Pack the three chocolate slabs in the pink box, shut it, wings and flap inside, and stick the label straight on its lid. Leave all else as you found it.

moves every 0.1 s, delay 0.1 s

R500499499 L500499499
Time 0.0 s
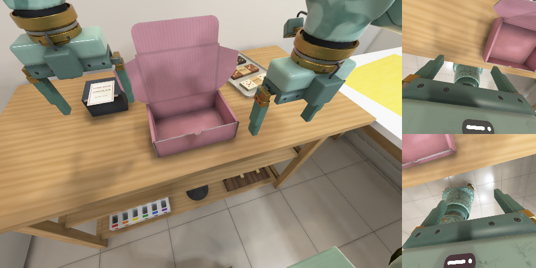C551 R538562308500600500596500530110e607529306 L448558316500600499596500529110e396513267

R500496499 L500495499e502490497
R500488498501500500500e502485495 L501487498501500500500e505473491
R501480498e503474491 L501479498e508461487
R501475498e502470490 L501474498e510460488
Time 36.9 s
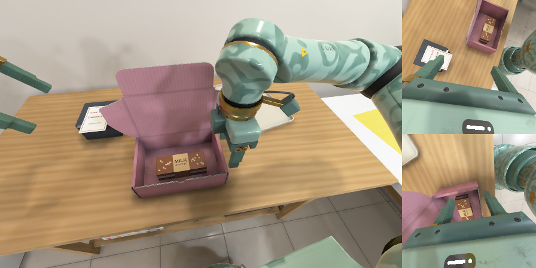C551 R515583307500600500517500401068e584542321 L421558314555582516530499405110e370539240

B452511474
B445513471
B445513472
B448512474
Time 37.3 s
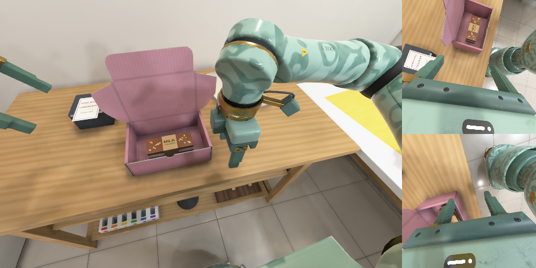C551 R515582307500600500517500401068e584542320 L421558314555582517530500405110e370539241

B457509478
B470506484
B485503492
hold
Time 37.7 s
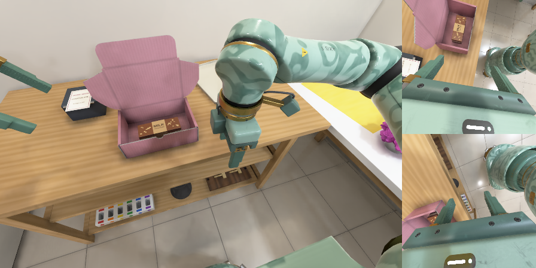C550 R515582307500600501517501401068e584542321 L421557314555582517530500405110e369539241

hold
hold
hold
hold
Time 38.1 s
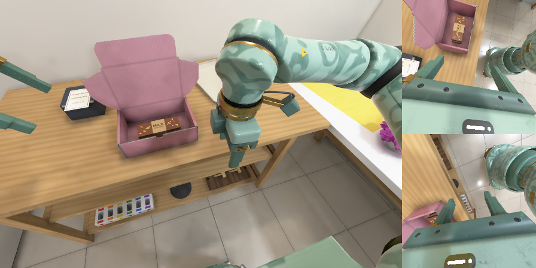C551 R515582307500600500517500401068e584542320 L421557314555582517530500405110e370539241

hold
R514503503494502503460 L497502515500500500460
R531505505488504508460 L494503532500499500460
R547506508483507516470 L493505548500499500460
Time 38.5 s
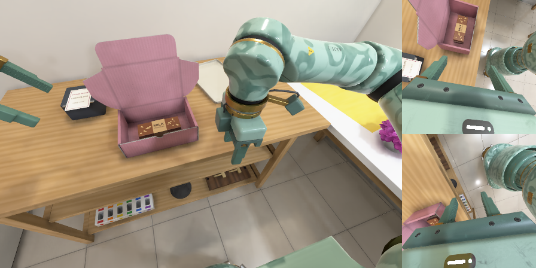C551 R519583308497600494515495401039e588543319 L420558319555582517530500405081e371539243

R554502508480510523500 L490506556501498501460
R548490508485515533500 L489508556501498501467
R535476510493521540500 L491508550
R522460517501527542500 L493507540
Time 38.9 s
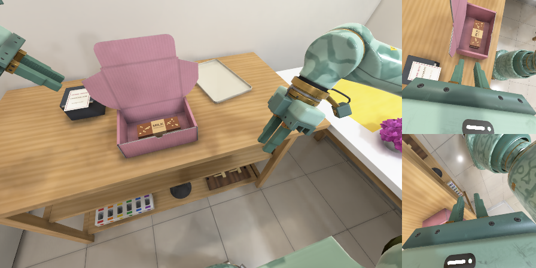C551 R538582311455586477505476403024e620546292 L415561341555582518532499405024e381539259

R511448527506532540500e525455425 L496506529
R506441537508536537500e513475440 L497504516
R507436544508538536500e507491453
R510435546505539535500e504503466
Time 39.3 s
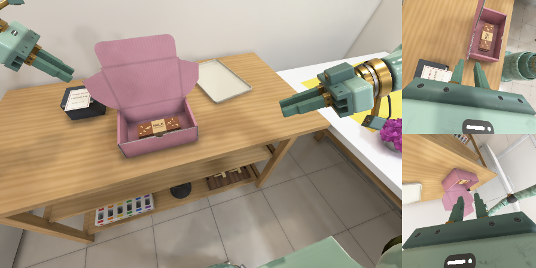C551 R545556326412541523466479408024e635528256 L414563352555582518532500405024e393536272

R513438548501540535500
R517447550495539535500
R520457550489538535500
R520471549482536535500
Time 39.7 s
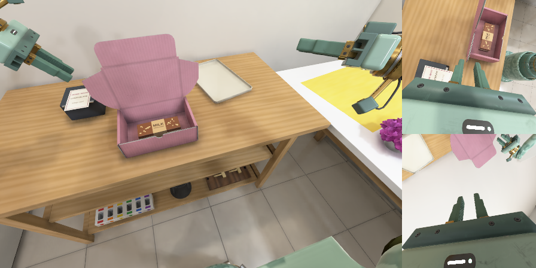C551 R553533347428503570439450439024e635530252 L414563352554582519532500405024e393536272

R517487547477533534500
R510506545472530531500 L500500500
R501521543466528528500
R487535537461524524500
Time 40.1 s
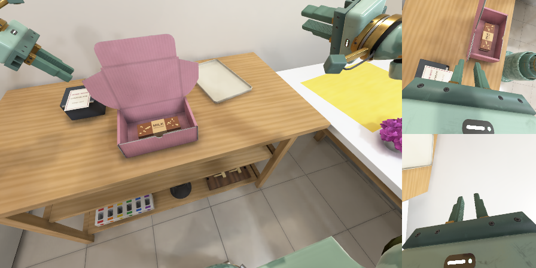C551 R558534367464512592455411494024e632532269 L414563352554582519532500405024e393536272

R474543529457519519500e465542577
R458545521453514514500e450534581
R444542513451509510500e436518579
R434535503450502507500
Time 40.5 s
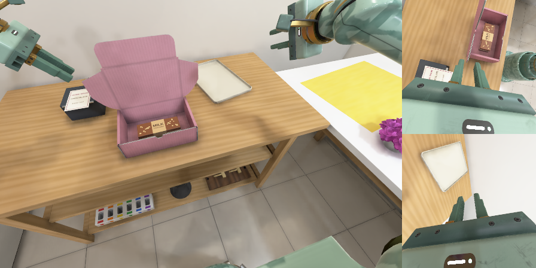C551 R543553378475563573480423560024e613546301 L414564352554582519532500405024e393536272

R431526494449496507500
R435516488453491510500
R440507487457490514500
R448502491463490516500
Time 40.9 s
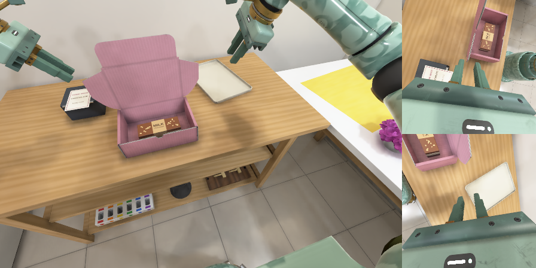C551 R516561375458590513479477595024e584542320 L414564352554582519532500405024e393536272

R458500499472492515500
R471502510484496510500
R481504517493499505500
R492504513
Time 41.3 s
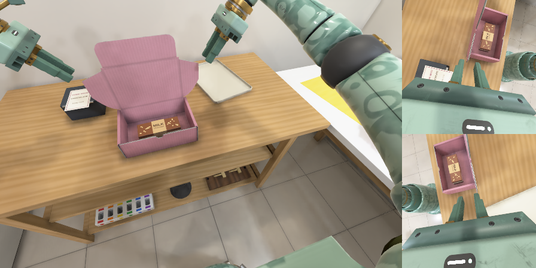C551 R502562378445582484472500596024e563539325 L414564352554582519532500405024e393536272

hold
hold
hold
hold
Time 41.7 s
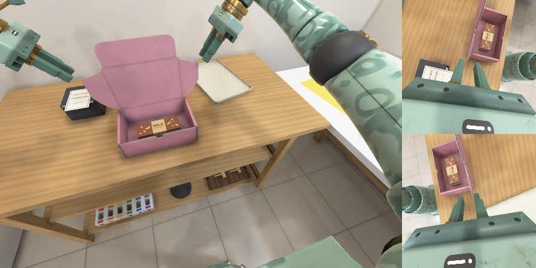C551 R501562379445582484472500596024e561538325 L414564352554582519532500405024e393536272

R500499500
hold
L500498499
hold
L500499499
hold
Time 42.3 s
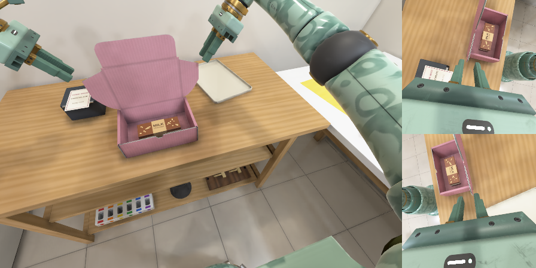C551 R501562379445582485473500596024e561538325 L414564352554582519532500405024e393536272

hold
R495505502499498500500 L505506501500499500500
R490512504499496500500 L510514503499498500500
R487516501 L512518504499498500500
R489516497 L512517504
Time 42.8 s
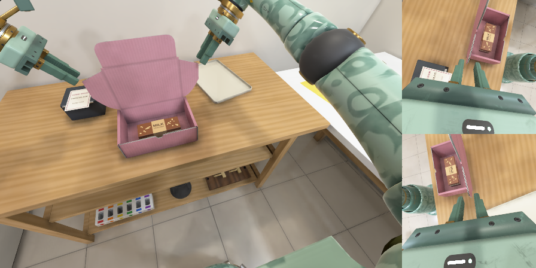C551 R498565380445582482469501595024e556538325 L416568353554582519534499406024e393538272

R490515495 L512515504
R491513496500499500500 L511514503
R494509497 L507509502
R498502499500500500500 L502503500
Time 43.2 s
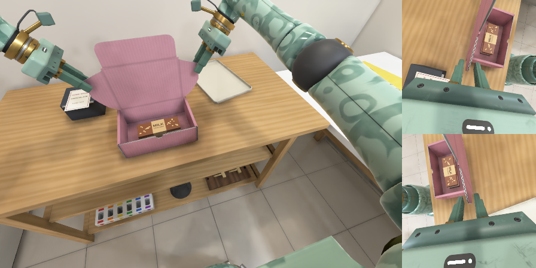C551 R494572379446582481468501595024e554542325 L421574354554582519534499406024e394542273

R501499499
hold
hold
R500500500500500500495 L500499499500500500495
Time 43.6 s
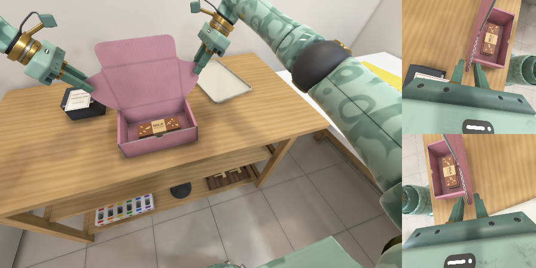C551 R494572379446582482469501595024e554542325 L421574355554582519534499406024e394543273

L500499499
L501499499500500500495
hold
L500499500500500500496
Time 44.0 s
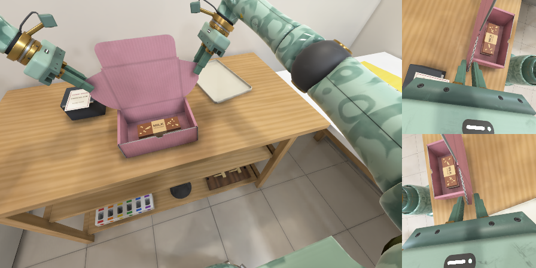C551 R494572379446582482469501595019e553542325 L421574354554582519534499406014e394543273

R500499499500500500495
L500499499500500500497
R500499499500500500496
L500500499500500500497
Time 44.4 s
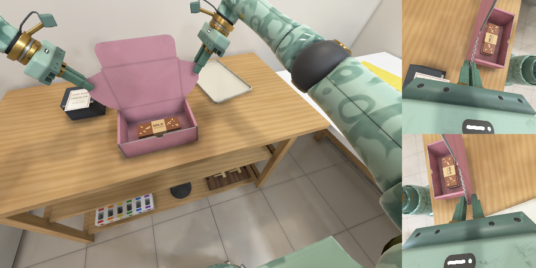C551 R494572379446582481469501595010e553542325 L421574354554582519534499406003e394543273

R501499499500500500497
hold
R500499500500500500497 L500500500500500500505
hold
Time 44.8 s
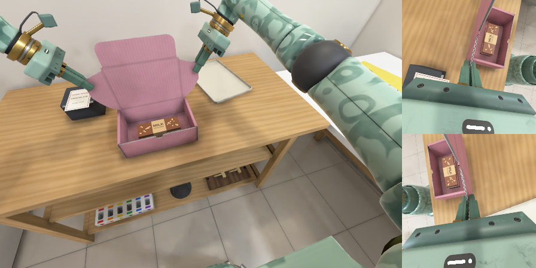C551 R494572379445582482469501595003e554542325 L421574355554582519534499406002e395543273

hold
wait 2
R500499499500500500505
R500499498500501500500 L501500499501499500500
R501499497500505500500 L501500497501495500500
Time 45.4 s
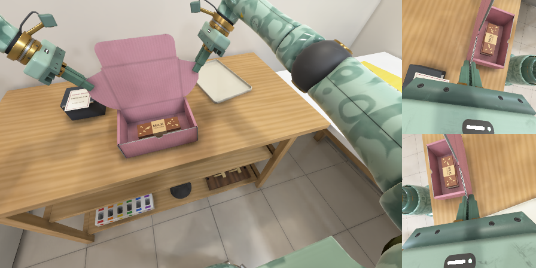C551 R494572379445582482470500595002e554542325 L421574354554582519535499406003e394543273

R501499495500510499500 L502500496500490500500
R501499493500515500500 L503500494500485500500
R501499492499519500500 L504499493500482500500
R501498490499522500500 L505499492500479500500e478501478
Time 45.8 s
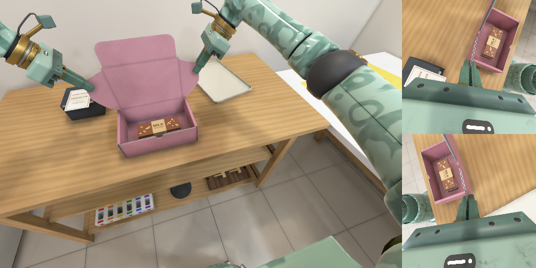C551 R494572377443582494490500600003e567547324 L422574352549582530553499415003e387545266

R500498489499523500500 L506499493500478500500e482499480
R499498489500524500500 L507499493500476500500e485497483
R498498489500525500500 L508499493500475500500e489495486
R497498489499526500500 L509499493500476500500e493493491
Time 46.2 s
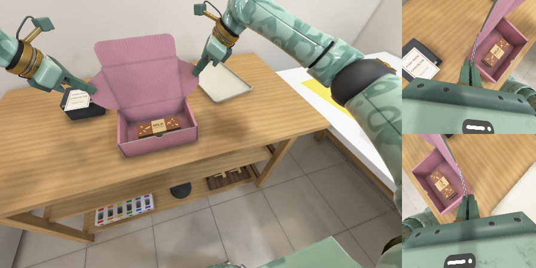C551 R494572373445582515526500597003e578549321 L425574349535582545579500439003e380544258

R496498489499526500500 L509499494500476500500
R495498490500526500500 L509499495500476500500
R494498491500526500500 L510500496500475500500
R493498491500526500500 L511500497501475500500
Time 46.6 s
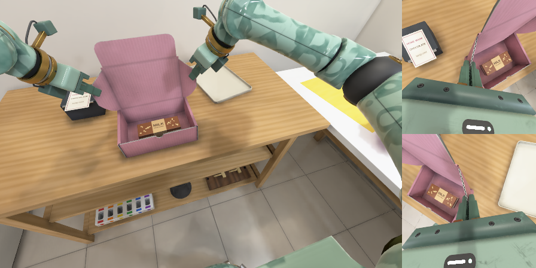C551 R492572369455582535561500580003e580546321 L428574348516582555596500472003e379541258

R493499490501526501500 L511500496502476500500
R493500490503525502500 L511500496503477500500
R494500490504524503500 L511502496504477501500
R494501490506522504500e486492504 L511503495506478501500
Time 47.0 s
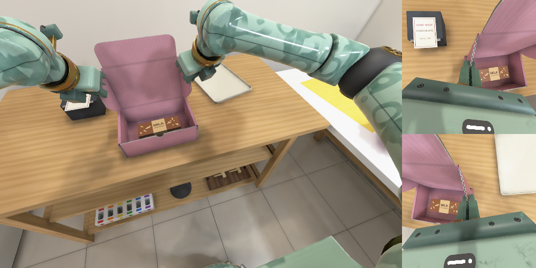C551 R489573365470580552585499552003e575543323 L433575346495579561600501507003e383537262

R494502489508521505500 L511504494508480501500
R496503488510518506500 L510505493511483501500
R497505487512515507500 L510507491513486502500
R500508487514511507500 L508510489515490503500
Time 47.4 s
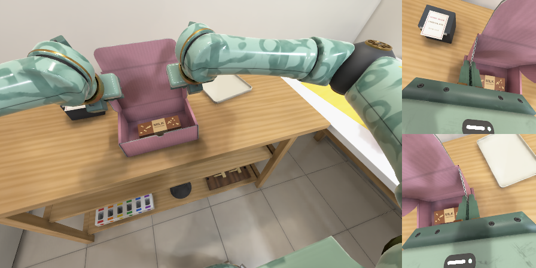C551 R488575360480568570596500527003e570543324 L437577343477568569594499533003e388538267

R501509486516506507500 L506513488517494504500
R503510487517502507500 L504514488517497505500e502519501
R503511487517501507500 L504515488517499506500e503521500
R503512489517500506500 L503515490516500506500e504522500
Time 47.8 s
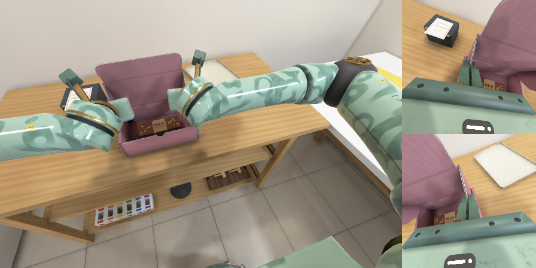C551 R489580355480547586598503521003e570552323 L439581338469546583593495537003e389546267

R502511490516500506500 L502515491515500506500
R501509492512499505500 L502513493511500505500
R501506494510499504500 L501511495508499503500
R501504495507499503500 L501509496506499502500
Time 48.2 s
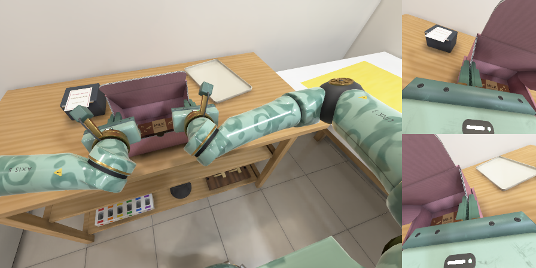C551 R489585352477527593597505522003e570560321 L440586335467527591593494536003e390554267

R500503496505499502500 L500507497504499502500
L499505499
hold
L499503500499500501500
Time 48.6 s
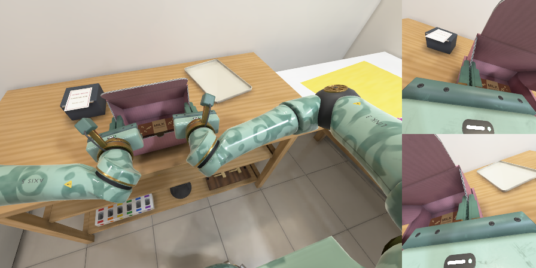C551 R490586352477523595597505523003e570562320 L440587335466522592593493536003e391557267

hold
hold
L500499500500500500500
hold
hold
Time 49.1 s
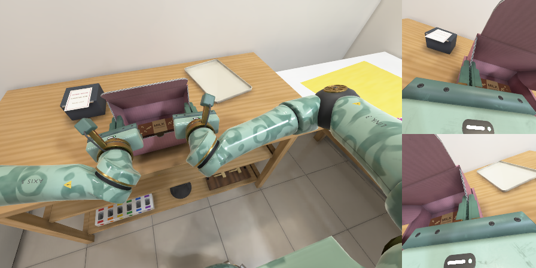C551 R490586352477523595597505523003e570562320 L441587335467522592593493535003e390557266

hold
L500499499500500500500
hold
hold
hold
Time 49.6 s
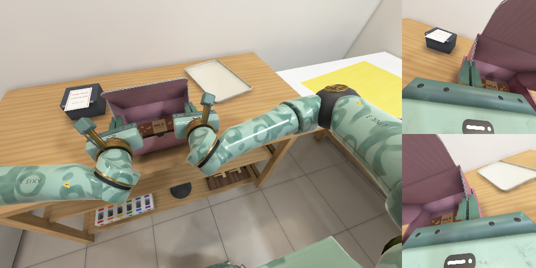C551 R490586352477523594597505523003e570562320 L441586334467522592593492535003e390557266

L500500500500500500540
L500500500500500500540
L500500500500500500540
L500499500500500500525
L500499499
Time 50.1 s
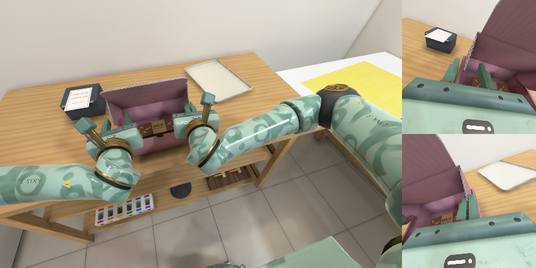C551 R489586352476523594597505523003e570562320 L441587335467522592593493535057e390557266

hold
hold
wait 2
L502499493499499501500
L506499483
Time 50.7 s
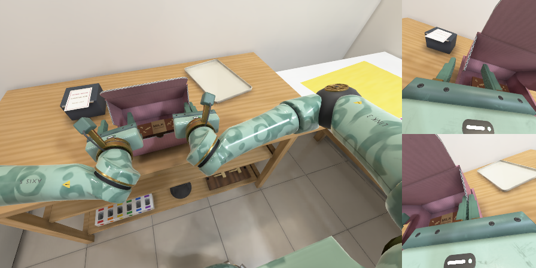C551 R489586352476523594597505523002e570562320 L441587334467522592593493536060e390558266

L511491477495500500500
L514480477489501498500
L515470481484501496500
L515465485479502494500e508492511
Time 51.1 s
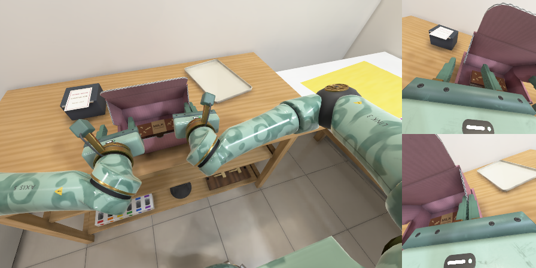C551 R489586352476523594597505523003e570562320 L445581325468533589593496536060e392562266

L515461487476503493500e507462519
L517457488474504493500e504427520
L518456491472503492500e506416514
R500499499501500501500 L518463502472502492500
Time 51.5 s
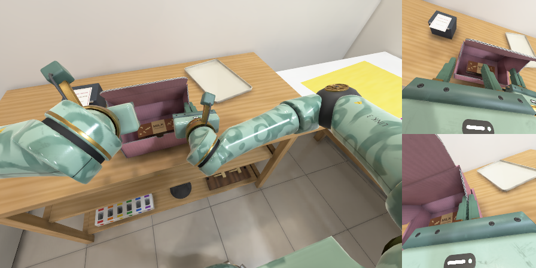C551 R489586351476523594597505523003e570562320 L452565320476565572595499532060e394537273

L517471517474502492500
L515483530478501492500
L513493535482500493500
L512501531486500495500
